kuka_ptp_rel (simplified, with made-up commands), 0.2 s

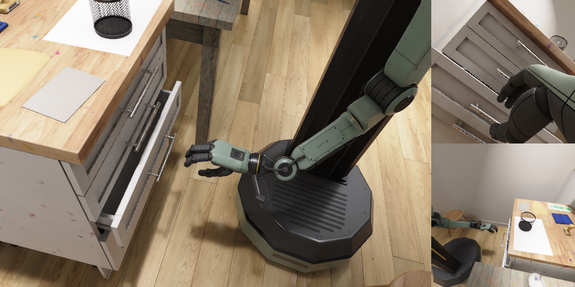R joints 44 -10 69 -115 -44 128, 294 -413 548, 6 -72 -70, 8 -69 72, 42, tips 20 26 149, 31 87 150, 8 86 150, -13 48 80. Torso joints 521. Camera 818 -251 1354, -61 -13 -78, -33 94 10

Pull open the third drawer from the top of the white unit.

PTP_REL {A1 2.21, A2 -0.94, A3 -0.50, A4 -3.39, A5 1.23, A6 3.69}
GRIP(41.9)
